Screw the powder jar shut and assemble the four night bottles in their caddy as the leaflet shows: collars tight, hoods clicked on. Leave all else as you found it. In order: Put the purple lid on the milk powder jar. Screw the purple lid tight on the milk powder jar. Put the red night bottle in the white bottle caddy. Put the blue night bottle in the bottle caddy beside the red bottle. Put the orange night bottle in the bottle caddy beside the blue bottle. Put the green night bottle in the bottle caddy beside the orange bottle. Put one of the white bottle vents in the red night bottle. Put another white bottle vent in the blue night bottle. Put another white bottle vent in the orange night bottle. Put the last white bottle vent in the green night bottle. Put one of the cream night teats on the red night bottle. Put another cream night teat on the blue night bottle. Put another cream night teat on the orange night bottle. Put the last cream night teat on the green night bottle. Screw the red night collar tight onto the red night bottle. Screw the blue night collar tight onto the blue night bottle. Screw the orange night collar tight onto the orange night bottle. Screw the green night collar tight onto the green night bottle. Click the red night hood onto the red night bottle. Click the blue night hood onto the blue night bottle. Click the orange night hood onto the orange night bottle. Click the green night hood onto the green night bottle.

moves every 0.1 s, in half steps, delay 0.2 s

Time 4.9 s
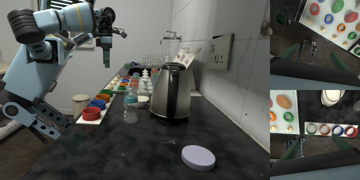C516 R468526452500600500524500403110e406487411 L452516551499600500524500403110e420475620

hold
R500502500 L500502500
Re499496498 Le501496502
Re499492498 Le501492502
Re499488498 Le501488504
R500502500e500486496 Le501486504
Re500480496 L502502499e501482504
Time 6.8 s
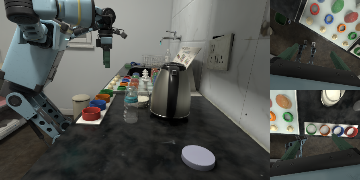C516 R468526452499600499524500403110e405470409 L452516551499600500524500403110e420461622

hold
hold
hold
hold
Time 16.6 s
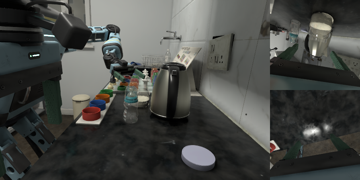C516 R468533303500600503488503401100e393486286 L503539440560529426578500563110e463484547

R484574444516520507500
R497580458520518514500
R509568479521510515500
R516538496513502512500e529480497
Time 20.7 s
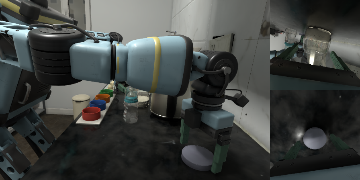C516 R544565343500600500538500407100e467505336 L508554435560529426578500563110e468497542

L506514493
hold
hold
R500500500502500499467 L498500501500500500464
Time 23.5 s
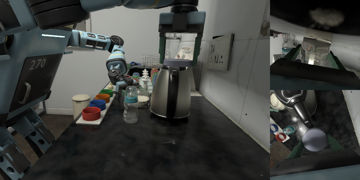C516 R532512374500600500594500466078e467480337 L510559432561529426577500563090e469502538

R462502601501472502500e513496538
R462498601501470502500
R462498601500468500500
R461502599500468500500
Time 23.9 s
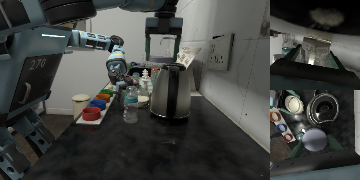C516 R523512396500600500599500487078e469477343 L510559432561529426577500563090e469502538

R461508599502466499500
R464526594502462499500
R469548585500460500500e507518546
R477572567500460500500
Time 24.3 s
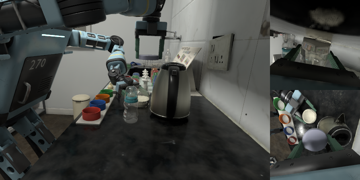C516 R515513418500600500599500513078e472478355 L510559432561529426577500563090e469502538

R482588548502462499500
R488594528502468499500
R495586515500474500500
R497566508500480500500
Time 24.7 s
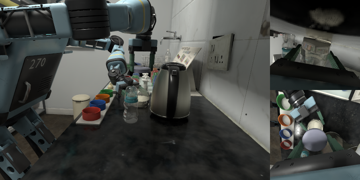C516 R510530432500600500591500542078e474485363 L510559433561529426577500563090e469501538

R499546503500488500500e501518497
R500522500
hold
hold
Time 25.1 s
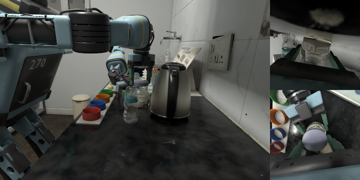C516 R509543433499600500585501553078e474493364 L510559432561529426577500563090e469502538

hold
R501510504
R503520507
R502522506
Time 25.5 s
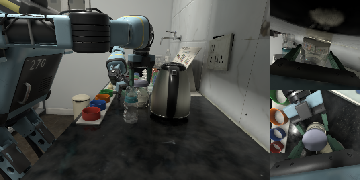C516 R509543433500600500585500553078e474493364 L510559432561529426577500563090e469502538

R501520502
R500520500
hold
R502508499499500498500
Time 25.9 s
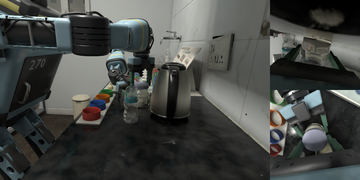C516 R509547434500600501585500553078e474495364 L510559432560529426578500563090e469502539

R501508497
hold
hold
R501508497500522500500
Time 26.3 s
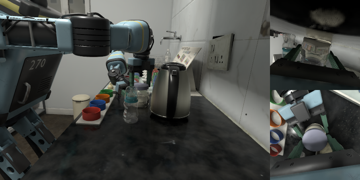C516 R509547434500600500585500553078e474495365 L510559432560529426578500563089e469502538

R501508497500546500500
R501508497500572500500
R502508499498592501500e499502498
R502508499498602501500
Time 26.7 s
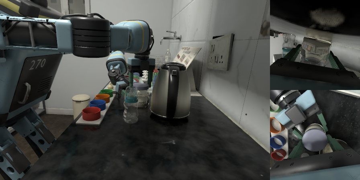C516 R509547434500600500595500532078e474496365 L510560432560529425578501563090e469502538

R501508497498604501500
R503508497498606501500 L502500499
R503506497499606503500e500502500
R503506497499604503500
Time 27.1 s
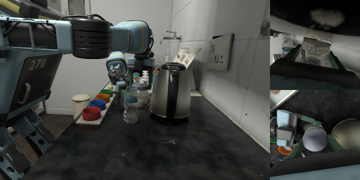C516 R509547434500600500591500459078e474496365 L510560432560529425578501563090e469502539

R501506497499604503500
R501506497499604503500
R501506497499604503500e500502500
R503506497499606503500
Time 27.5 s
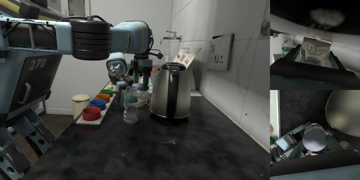C516 R509547434501600501536500407078e474497365 L510559432560529426578501563090e469502538

R503506497499606503500
R502506495499604503500e500504500
R500506496499604503500
R500506496499606503500
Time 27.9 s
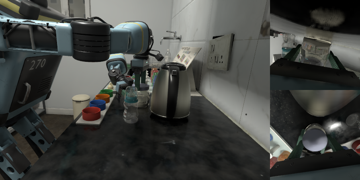C516 R509547435501600501460501408078e474498365 L510559432560529426578501563090e469502538

R500506496497606503500
R500506496498604505500e501500502
R500506496500600504500
R500506496499584503500
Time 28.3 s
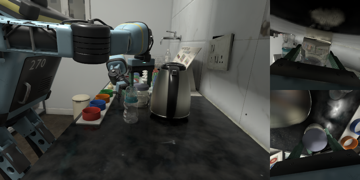C516 R510547435501600500407501463078e474499365 L510559432560529426578500563090e470502538

R500506496499560503500
R500506496499534503500
hold
hold
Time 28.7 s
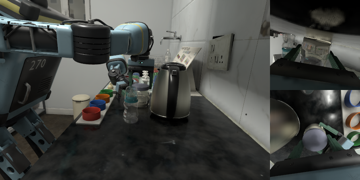C516 R510547435501600500401501515078e474499365 L510559432560529426578500563090e470502538

R500500500500500500500
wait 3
R502500499500500500511
hold
R500500500
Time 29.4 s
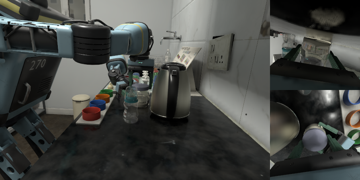C516 R510547435501600500402501518078e474499365 L510559432561529426578500563090e470502538

hold
hold
R499502498501484502500
R499504496499464503500
R499504496500438500500
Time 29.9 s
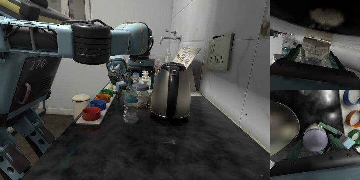C516 R510547435501600500402501518089e474499365 L510559432560529426577500563090e469502538

R500502500502416499500
R500500500500406500500e500492500
R500500500499402498500
R500500500501402497500
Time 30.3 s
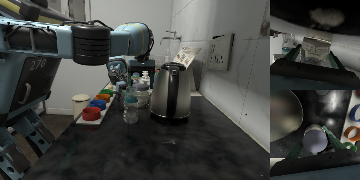C516 R510548434500600500404500474089e474500365 L510559432560529426578500563090e469502538

R500502500502404499500e501492497
R500500500500404500500
R500498500499402498500
R500500500501402497500
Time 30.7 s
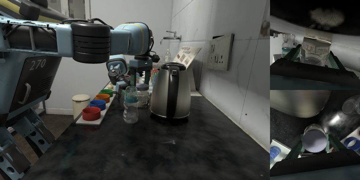C516 R509548434500600500446500416089e474498365 L510559432560529426577500563090e469502538

R500502500502404499500
R500500500500404500500e501492502
R501500502499402498500
R500500500499402498500
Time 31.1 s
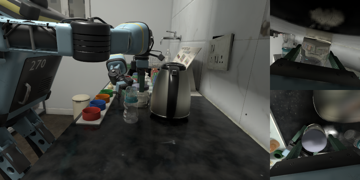C516 R509548434500600500517500401089e474498365 L510559432561529426577500563090e469502538

R500500500500404500500
R500500500500420500500e500494500
R500500500502440499500
R500500500502466499500
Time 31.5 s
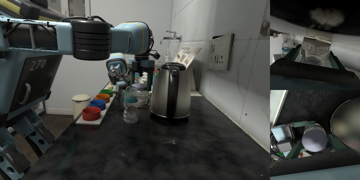C516 R510548434500600500579500439089e474497365 L510559432561529426577500563090e470502538

R500500500500488500500
hold
R502500499500500500477
hold
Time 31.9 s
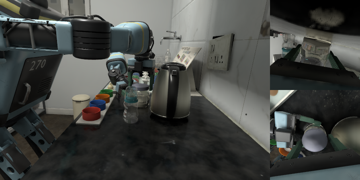C516 R509548434500600500593500464089e474497365 L510559432561529426577500563090e470502539

hold
hold
hold
hold
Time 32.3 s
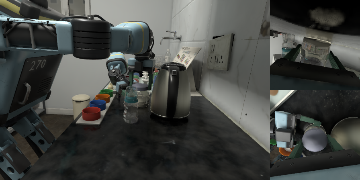C516 R510548434500600500593500464077e474497365 L510559432561529426577500563090e470502538

R500502500500512500500
R500504500500528500500
R500504500498546501500
R502504499498564501500
R502504499498582501500e498502501
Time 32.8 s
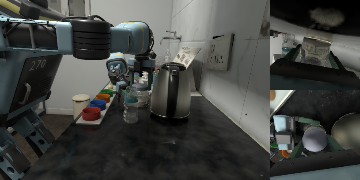C516 R509548434500600500587500451077e474497365 L510559432561529426577500563090e470502539

R501502497498596501500
R501502497498604501500e499500498
R501502497498606501500
R501502497499604503500
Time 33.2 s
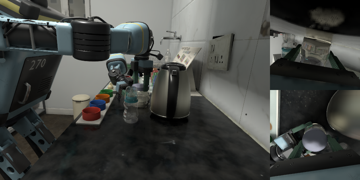C516 R509548434500600500541500409077e474497365 L510559432560529426577501563090e469502538

R501502497499604503500e500502500
R501502497499604503500
R501502497497602503500
R500502496497592503500
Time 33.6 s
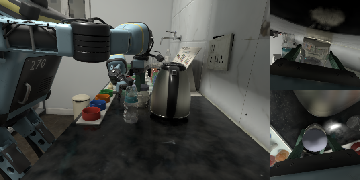C516 R509548435500600501465501406077e474498365 L510559432560529426577501563090e470502538

R500502496497576503500e501496502
R500502496499554503500
R501502497498540501500
R501502497498534501500
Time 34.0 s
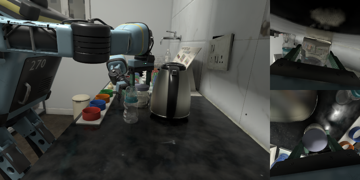C516 R509548434501600501418501443077e474499365 L510559432559529425578501562090e469502538

R501502497499532503500
R501502497499528503500
R501502497499522503500
R501502497498518501500
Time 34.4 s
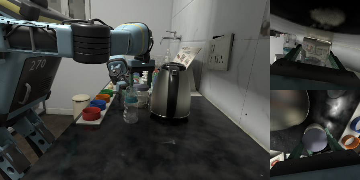C516 R509548434501600501408501460077e474499365 L510559432558529424579501561090e469502539

R501502497498516501500
R501502497499516503500
R501502497499516503500
R501502497499518503500
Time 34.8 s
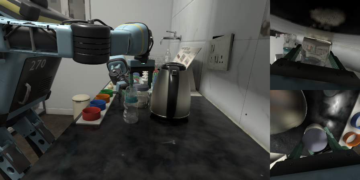C516 R509548434501600501406501467077e474499365 L510559432558529424579501561090e469502539

R500500500500498500500 L500500500500500500500
hold
R498500501500494500500
hold
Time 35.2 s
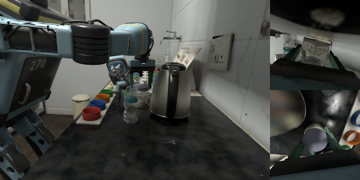C516 R510548434501600501404501470077e474499365 L510559432559529424579500561090e469502539

hold
R500500500500496500512 L499500498500502500520
hold
hold
hold
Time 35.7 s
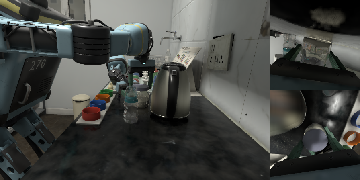C516 R510548434501600501405501469088e474499365 L510559432559529424579500562099e469502539

hold
hold
R500480500 L496480506
R499456498500498500500 L491458514
R496440495500492500500 L486436525
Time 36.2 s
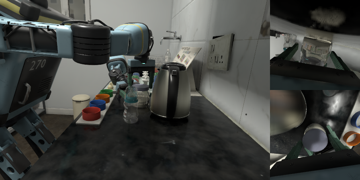C516 R510548434501600501405501468089e474499365 L510559432558529424579500561110e469502539

R494438485500484500500 L485426534501502502500
R487448456500476500500 L490440536506514500500
R475464424500470500500e491482422 L495464536513524499500
R471478404500472500500e484490403 L503480540517530500500
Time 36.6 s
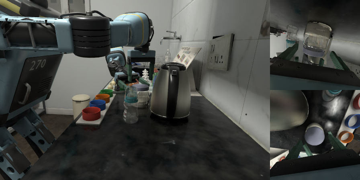C516 R509536433501600501407501463089e474494364 L508547437558529424580501561110e465492546

R469486398500474500500e474500401 L507486545517532500500
R467492399500474500500e468504403 L508490553518532497500
R467496399498472501500e463490405 L509492557519532495500
R466498397499472503500e455484406 L509494557519532495500
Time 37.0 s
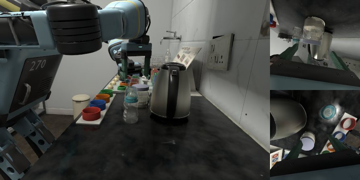C516 R503530414501600501417502444089e471492344 L508541446541537417590494542110e456486555

R468492396501472502500e447488409 L511488556519532493500
R468496396500472500500e440498412 L512490558520530492500
R466498397498470501500e439506421 L513492561520528490500
R466494397498470501500e435504427 L516490563521528488500
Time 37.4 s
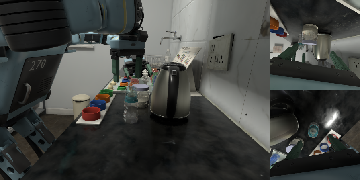C516 R496529391501600501431501428089e461490323 L510538459523547415597485518110e449489562

R466498397498472501500e427500428 L514494563521528488500
R469494398500472500500 L518490564523526487500
R469494398500472500500 L519492566525524486466
R469496398498472501500 L522492567525524486500
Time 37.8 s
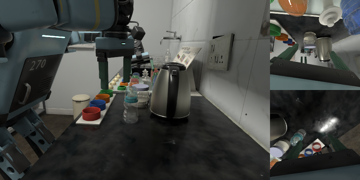C516 R489528369501600501449501414089e445490306 L513536472509559420597476494110e447487563

R469496398498470501500 L524494568525522486500
R469494398500470500500 L524496568526522485500
R467494399500472500500 L526494567526522485500
R469494405498474501500 L527492569526520485500
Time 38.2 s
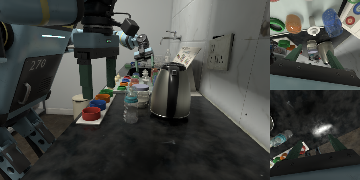C516 R482527346500600501469501405089e427491294 L518535487503571430591469472077e448485562

R474496416497476499500 L528494571529520486500e511478489
R482498436497482499500 L528496573530520488500e515476483
R487498456498488501500 L530494570531518490500e517480483
R493500477500492500500 L530496572531518492500e518482480
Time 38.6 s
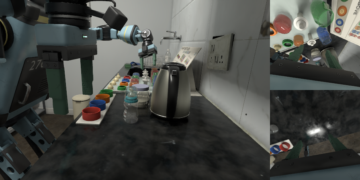C516 R475526326500600501488501401089e410491288 L524533503501584446580467451076e450482560

R498500494500498500500 L530494572531518492500
L530496572532518494500
L530496572533518496500
L531496569533520498500
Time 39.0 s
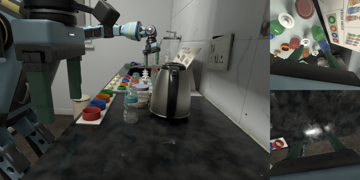C516 R473526320500600500494500400089e406491287 L530532519501594466570475433076e454478556

L531498567532520498500
L525508559530516499500
L521520548525512499500
L514530529514508499500
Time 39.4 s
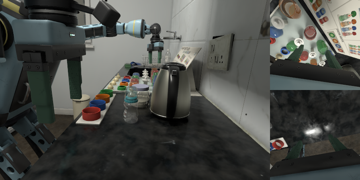C516 R473526320500600500494500400089e406491287 L537531534500599488558491419076e460476549

L507534512
L502524506
hold
hold
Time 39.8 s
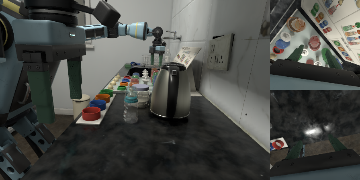C516 R473526320500600500494500400089e406491287 L540537541500600500553500415076e463478546

hold
L498516501
L497534499
L497550499e499512503
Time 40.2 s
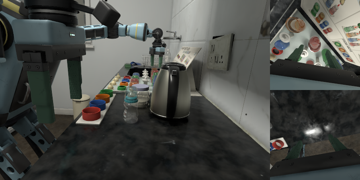C516 R473526320500600500494500400089e406491287 L540538541500600500553500415076e463478547

L500556500
L500554500
L500546500
L500536500
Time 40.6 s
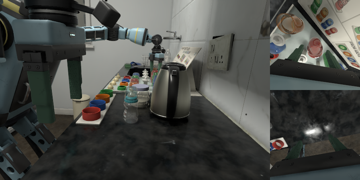C516 R473526320500600500494500400089e406491287 L539549541500600500553500415076e463481547

L500526500
L500514500
L500504500
hold
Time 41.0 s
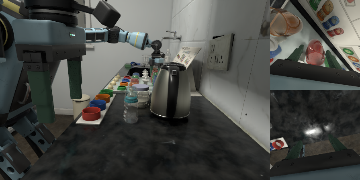C516 R473526320500600500494500400089e406491287 L539556541500600500553500415076e464485547

L500498500500498500469
hold
hold
hold
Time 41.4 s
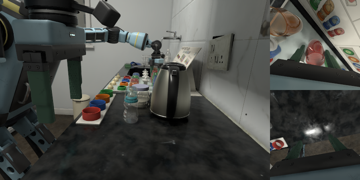C516 R473526320500600500494500400089e406491287 L539556541500600500554500416060e464485547

hold
hold
L500478500
L499454498
L495428493
